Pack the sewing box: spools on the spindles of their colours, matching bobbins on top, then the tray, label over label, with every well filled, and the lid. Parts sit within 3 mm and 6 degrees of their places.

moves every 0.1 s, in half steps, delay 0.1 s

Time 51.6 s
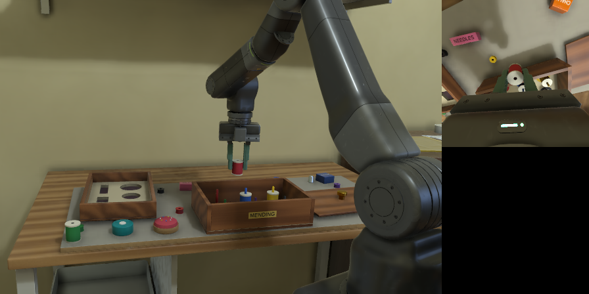C513 R510584532500600500600500504031e537472464

R454496405
R458500416
R466502429
R476502449
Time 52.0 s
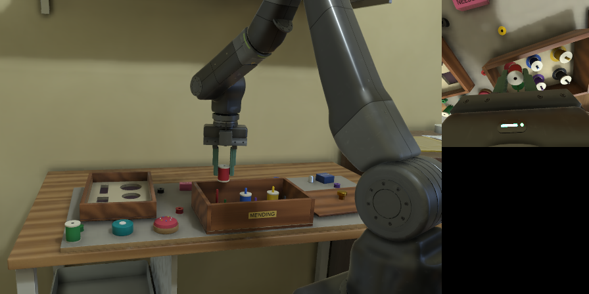C513 R501584514500600500600500504031e534466452

R486500469
R494500485
hold
hold
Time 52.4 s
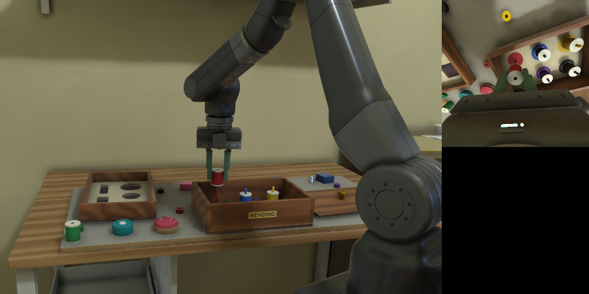C513 R498584508500600500600500504031e533465448

hold
hold
hold
R503498500
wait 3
R503506500
R503514500
R501520498
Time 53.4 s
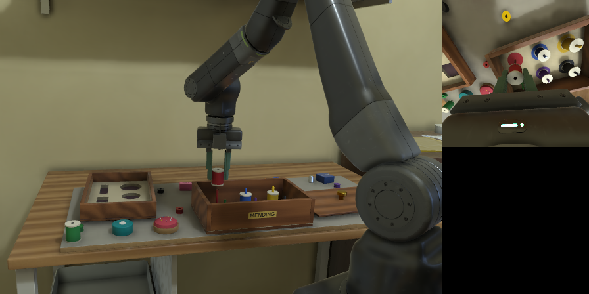C513 R498585508500600500600500504031e533465448

R501520498
R501526498
R501536498
R501544498
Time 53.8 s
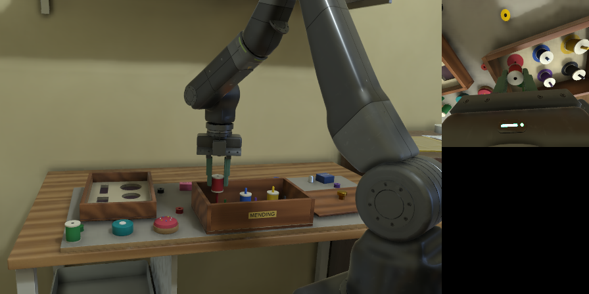C513 R498590508500600500600500504031e531467450

R501546498
R503540500
R503532500
R501518498
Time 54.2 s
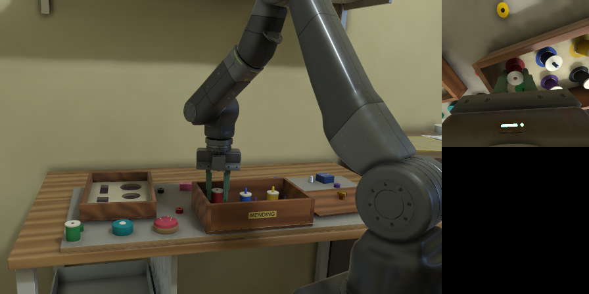C513 R498599508500600500600500504031e527471454

R501508498
hold
hold
R501500498500500500511
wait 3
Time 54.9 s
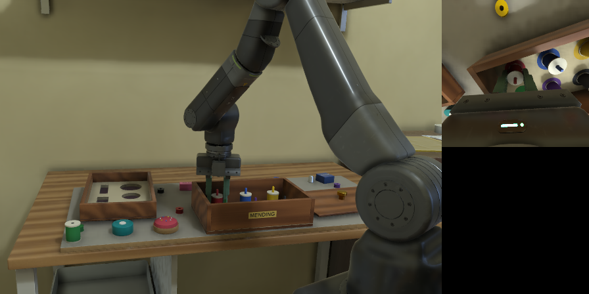C513 R498602508500600500600500504031e526472455

hold
hold
hold
hold
R501484498
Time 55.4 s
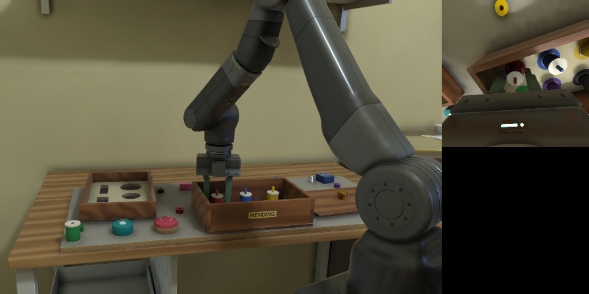C513 R498602508500600500600500504042e526472455

R501466498
R500438497
R496420495500500500508
R482416487
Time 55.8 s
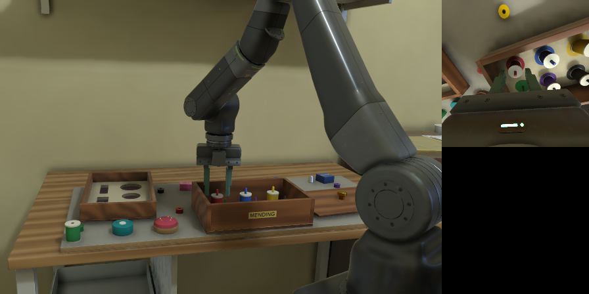C513 R498593508500600500600500504042e529469452

R465428476500502500500
R441456462500504500500
R422482451500504500500
R409502441500504500500
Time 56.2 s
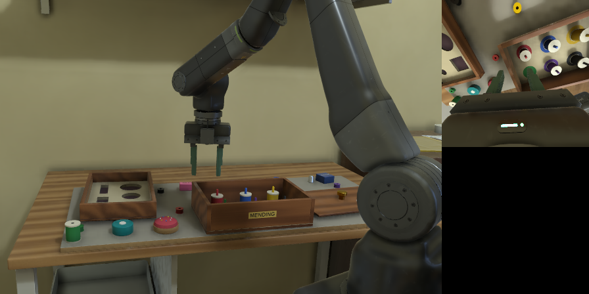C513 R488581502500600500600500502050e532464444

R406510439500504500500
R406514439500506500500
R406516439499506502500
R406516439499504502500
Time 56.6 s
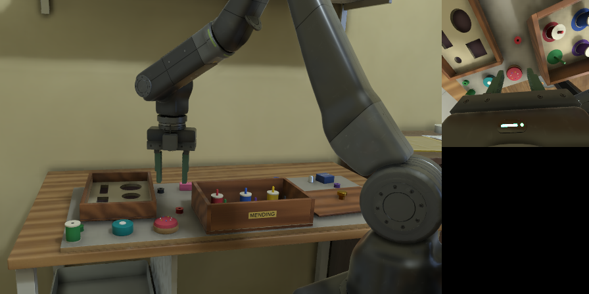C513 R468583490501600500600499498050e522467439

R406518439499504502500
R406518439500504503500
R406518439502504501500
R408518440500504500500
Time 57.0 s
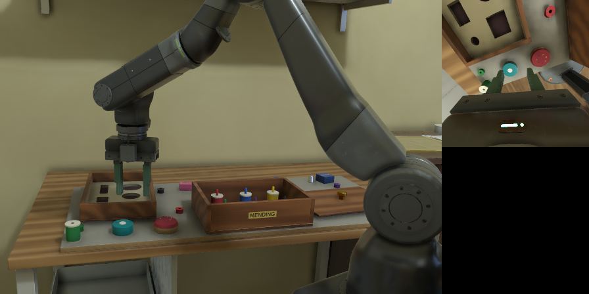C513 R447587477500600500600500495050e510473434

R408518440499506502500
R414516445
R425512450499504502500
R445510463
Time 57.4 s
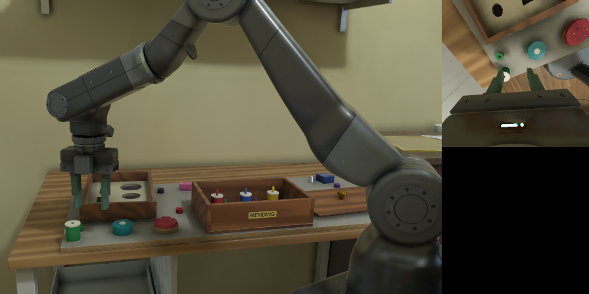C513 R428591465500600500600500492050e498481429

R465506476
R486500489
R498498496
hold
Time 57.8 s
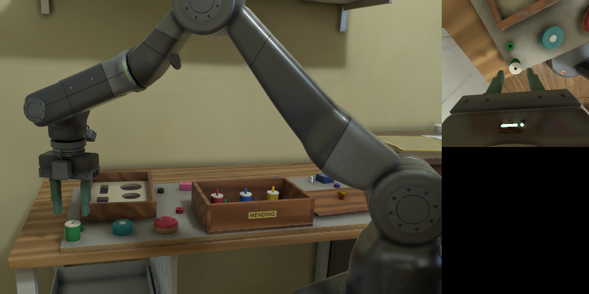C513 R421592460500600500600500491050e493486426

hold
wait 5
R504514501
R504532501
R503544500
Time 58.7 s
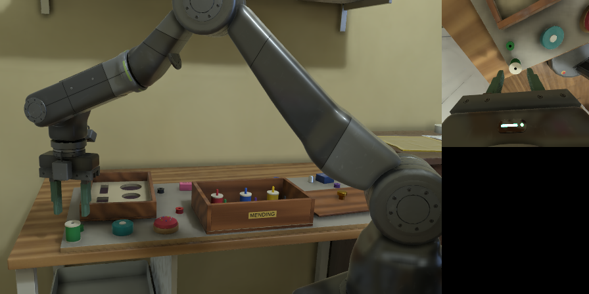C513 R421593460500600500600500491050e493486426

R501544498
R503534500
R502520501
R503510500
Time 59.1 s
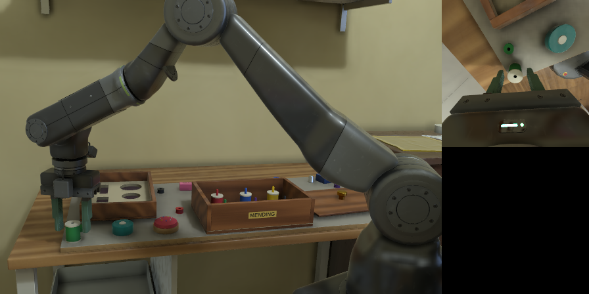C513 R421602460500600500600500491050e490490427

hold
hold
R503496500502500501476
R503498500
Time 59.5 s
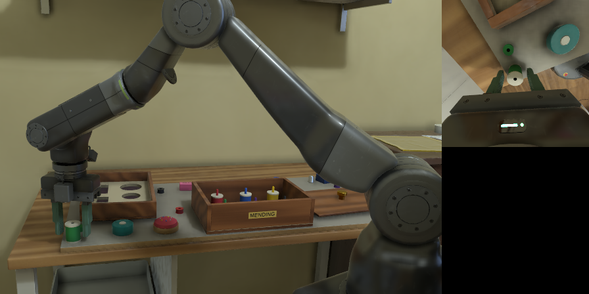C513 R421604460500600500600500491050e489491427

hold
R503500500
hold
hold
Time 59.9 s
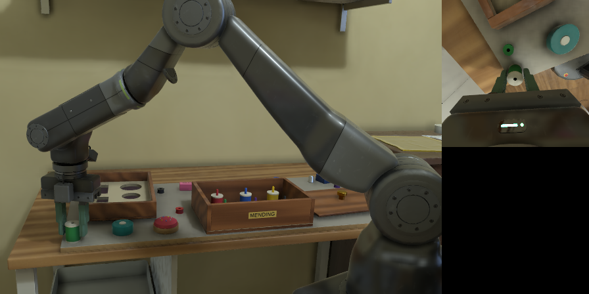C513 R421604461500600500600500491030e489491427

hold
R503498500500500500495
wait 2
R506490502500500500490
R512478504
R528464509
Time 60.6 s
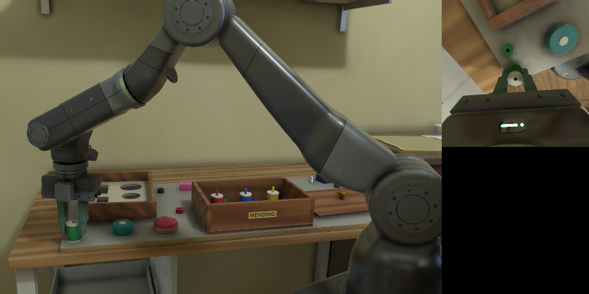C513 R422603461500600500600500491030e489491427

R546454515
R566448522
R581450529
R595458534
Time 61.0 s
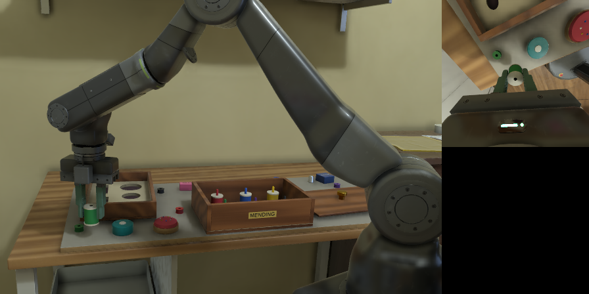C513 R432594465500600500600500491030e497482428

R603468536
R608476537
R608482537
R607484538
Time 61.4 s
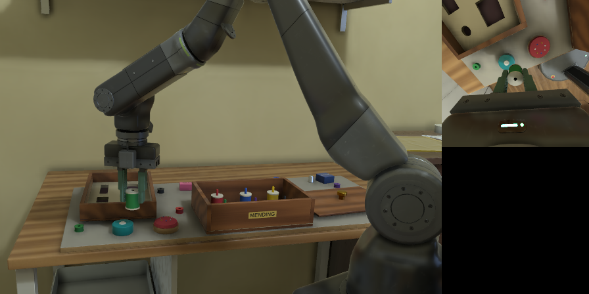C513 R454588472500600500600501491030e511471431

R608484539
R608486539
R609488538
R608490537
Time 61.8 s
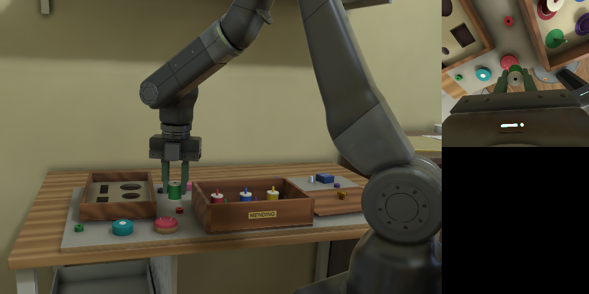C513 R476585481500600500600500491030e524464433

R605494537
R593498533
R578500526
R554500518
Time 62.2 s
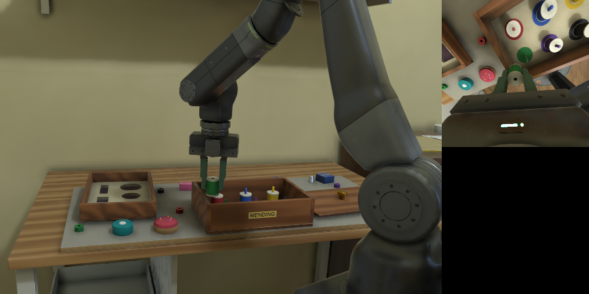C513 R497584488500600500600500491030e535460436

R534502511
R516502505
hold
hold
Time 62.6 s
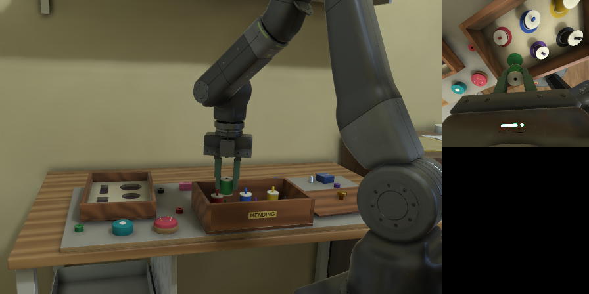C513 R503585490500600500600500491030e539459437

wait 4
R498500499
hold
R501498498
hold
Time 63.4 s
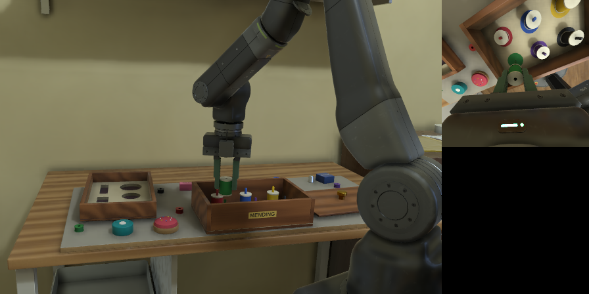C513 R503585490500600500600500491030e538459437

R503500500
R501506498
R501512498
R501518498
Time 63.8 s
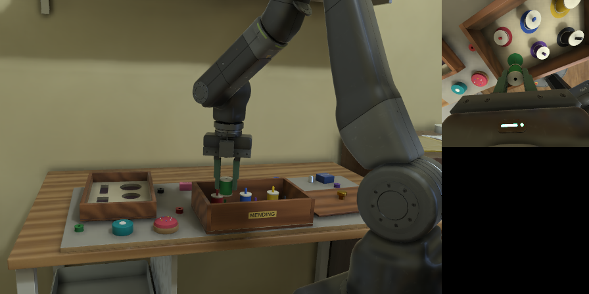C513 R503585490500600500600500491030e538459437

R501520498
R501528498
R501536498
R503544500
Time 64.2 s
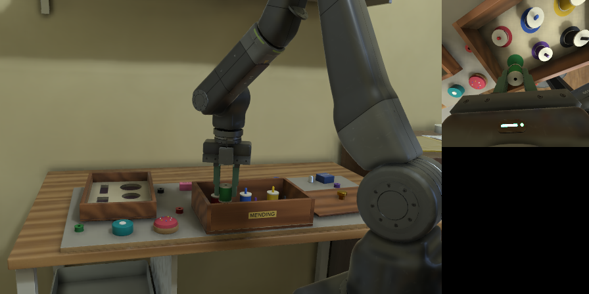C513 R503590490500600500600500491030e536461439

R503546500
R501540498
R501530498
R501518498
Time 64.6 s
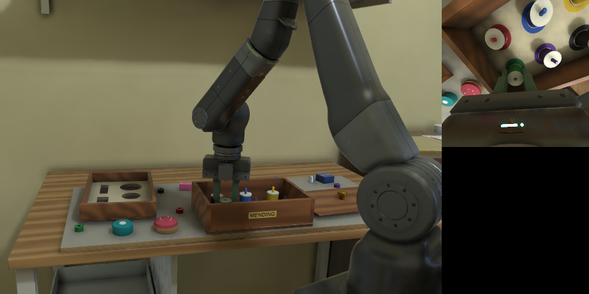C513 R503599490500600500600500491030e530465444

R501508498
R501502498
hold
hold
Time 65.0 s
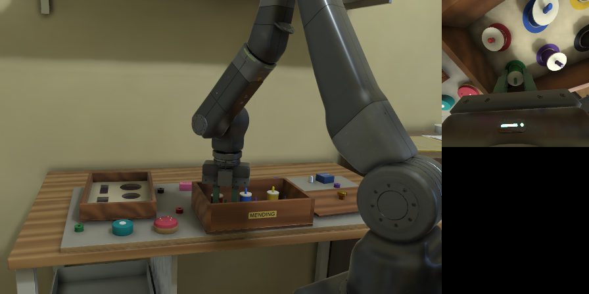C513 R503602490500600500600500491030e529466446

R503500500500500500512
hold
hold
hold
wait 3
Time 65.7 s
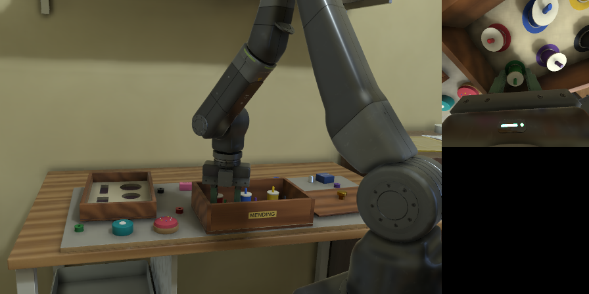C513 R503602490500600500600500491042e529466446

hold
R501488498
R500474500
R499458504
R499446514500500500497
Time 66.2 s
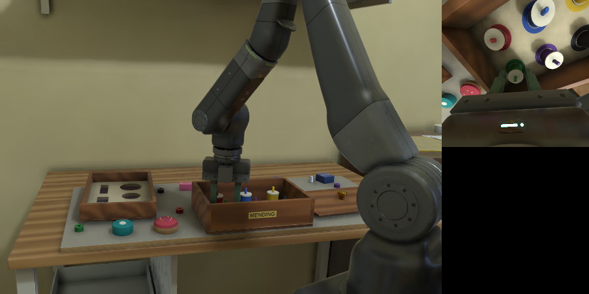C513 R503599490500600500600500491042e530465444

R495440534
R491442551
R487456573
R482470590
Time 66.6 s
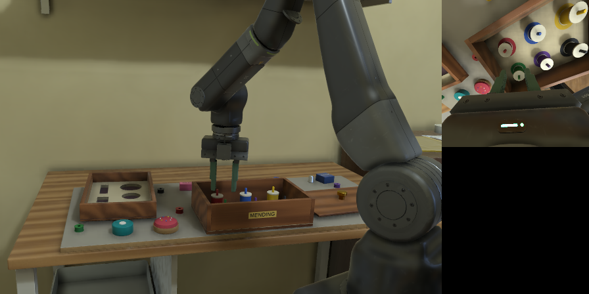C513 R501587499500600500600500491039e535462442

R481484598
R481494601
R482512597
R484526588
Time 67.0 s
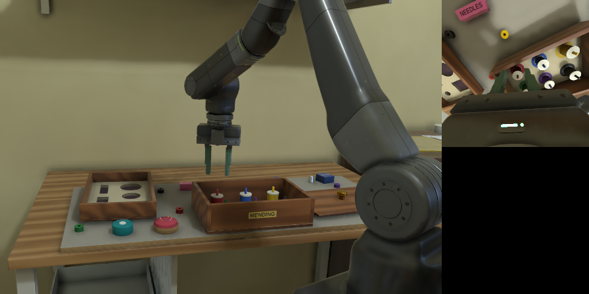C513 R497584520500600500600500491039e532468453

R487534573
R491536558
R494530538
R496522522
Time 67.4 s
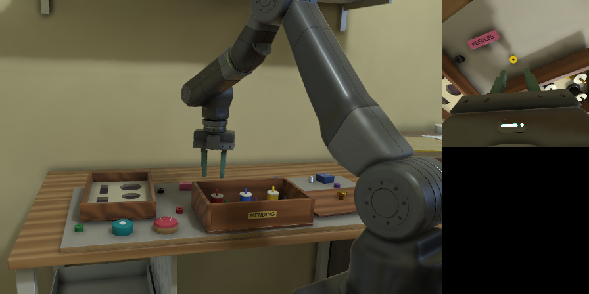C513 R495592535500600500600500491039e527478465

R498508509
R500502503
hold
hold
R500520497
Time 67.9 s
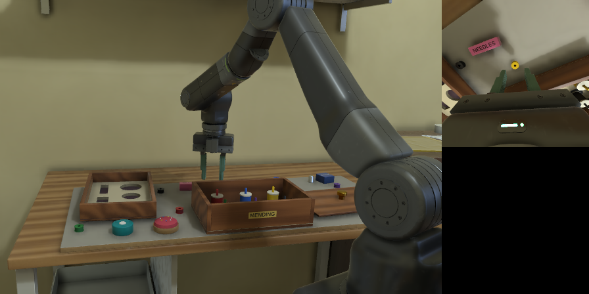C513 R494594537500600500600500491039e526481468

R500540497
R500550497
R501548498
R501536498
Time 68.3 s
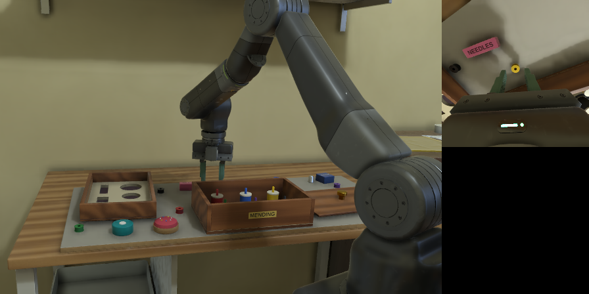C513 R494601537500600500600500491039e524484470

R501524498500500500476
R501510498
R501504498
hold
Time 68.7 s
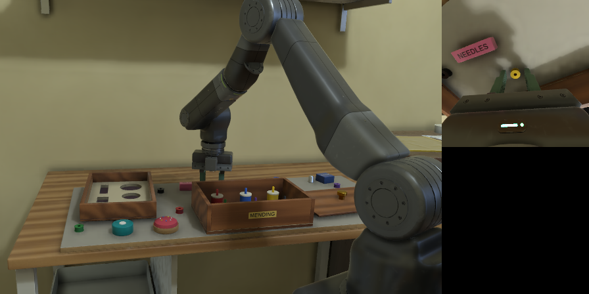C513 R494607537500600500600500491039e522487473

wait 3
R501498498500500500494
hold
hold
R501486498500500500490
R504470498
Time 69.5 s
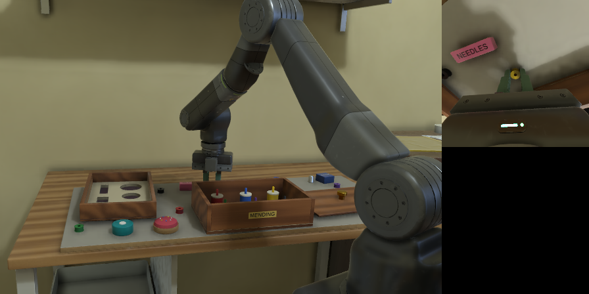C513 R494607537500600500600500491020e522487473

R512448494
R520432490
R538426483
R557434475
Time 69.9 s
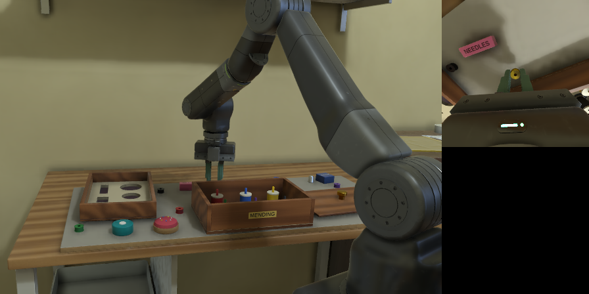C513 R496597536500600500600500491020e526481469

R575454467
R590474460
R601490456
R605496454
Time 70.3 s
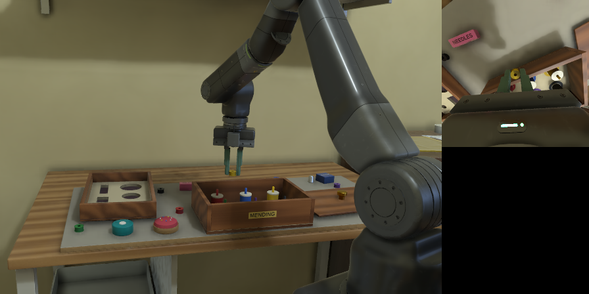C513 R511587529500600500600500491020e536471461

R595500457
R581502463
R557502475
R536500485
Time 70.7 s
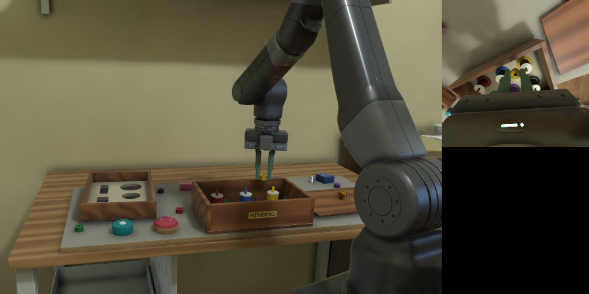C513 R531587521500600500600500491020e546464456

R519500492
hold
hold
hold
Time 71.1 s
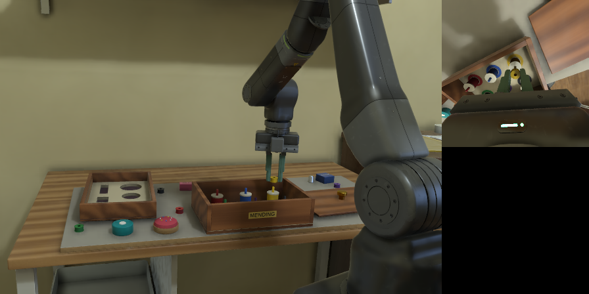C513 R536588519500600500600500491020e549463455

R500506497
R500514497
R500518497
R500520497
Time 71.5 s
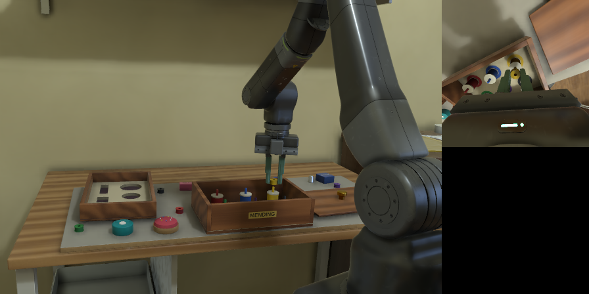C513 R536590519500600500600500491020e548464456

R501522498
R501522498
R501516498
R500508497
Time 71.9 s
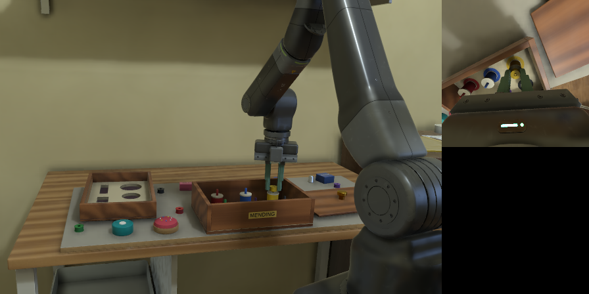C513 R536594519500600500600500491020e547466459

R501502498
hold
hold
hold
R500500497500500500511
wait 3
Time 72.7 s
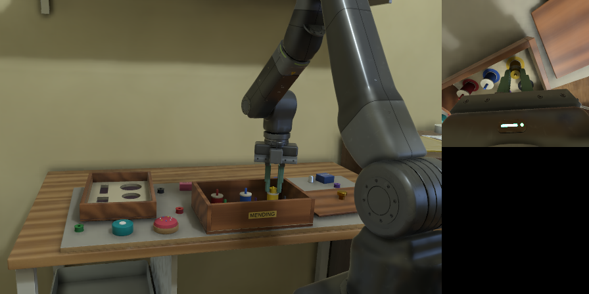C513 R536595519500600500600500491020e546466459

hold
R501498498
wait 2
R500484500
R502470504502500501508
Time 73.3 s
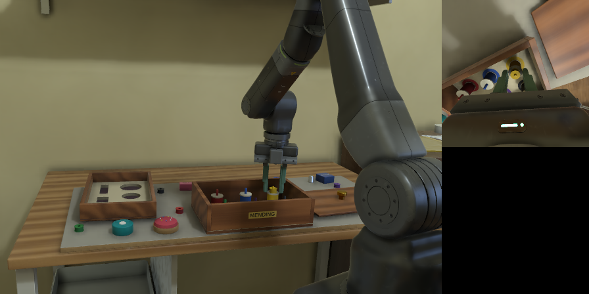C513 R536595519500600500600500491031e546466459

R505458519
R508456539
R512464567
R517480590
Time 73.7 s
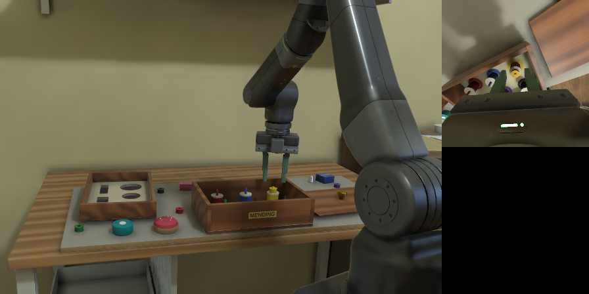C513 R536588523500600501600500491039e549464457

R519498605
R521510609
R521516609
R521518609
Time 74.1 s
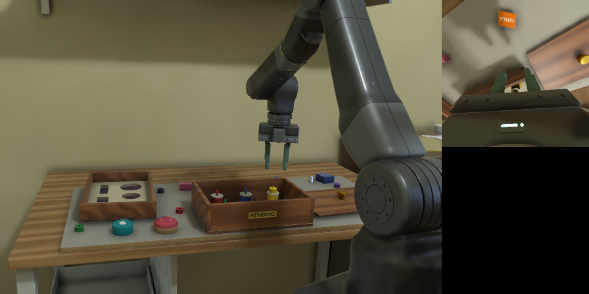C513 R540586544500600500600500491039e550472470

R521520609
R519522607
R518520599
R515516586
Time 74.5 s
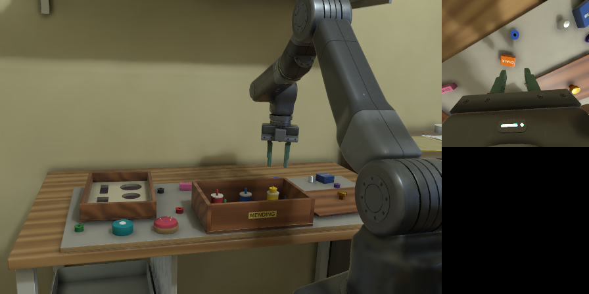C513 R545591568500600500600500491039e550487487

R512510564
R505506539
R502500517
hold
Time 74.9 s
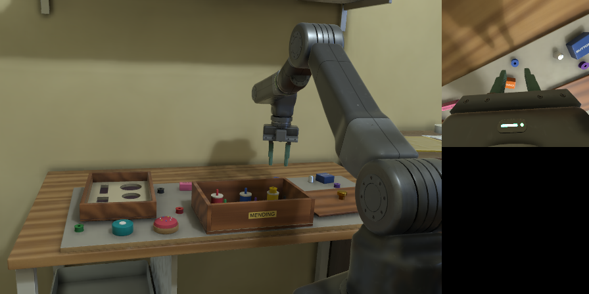C513 R547594583500600500600500491039e551500496

hold
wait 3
R498498496
hold
hold
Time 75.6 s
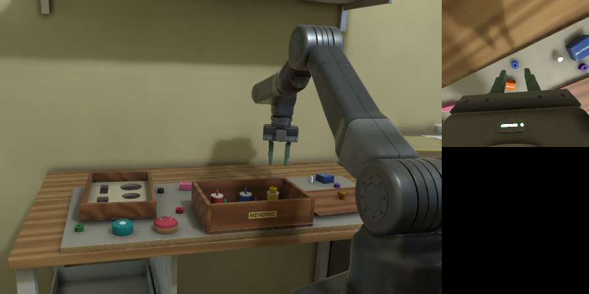C513 R547594583500600500600500491039e551500497

hold
R497518498
R497538498
R500550497
R500548497
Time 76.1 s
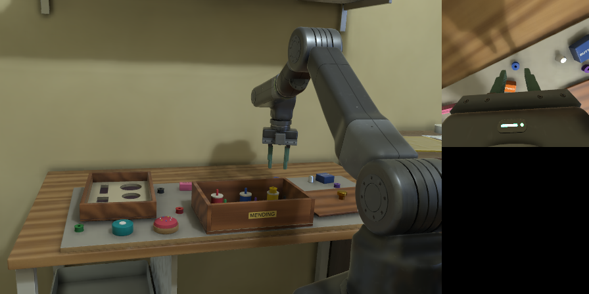C513 R547598583500600500600500491039e551502498

R500536497
R500522497
R500510497
hold
